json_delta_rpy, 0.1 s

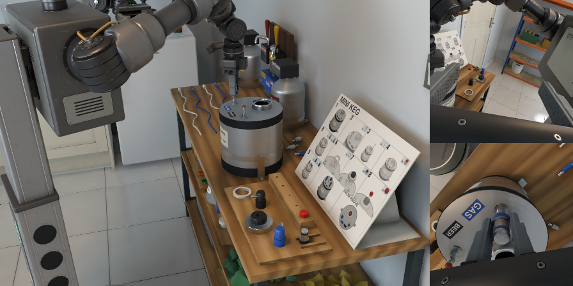R 588 24 254, 0 1 -100, 75 66 0, 24. L 376 229 487, -4 -99 -11, -100 3 7, 110. Camera -233 -1286 833, 44 78 -45, 86 -51 -5

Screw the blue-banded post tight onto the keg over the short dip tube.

{"right": {"position": {"x": 0.1, "y": 0.1, "z": -7.2}, "grip": 0.00}}
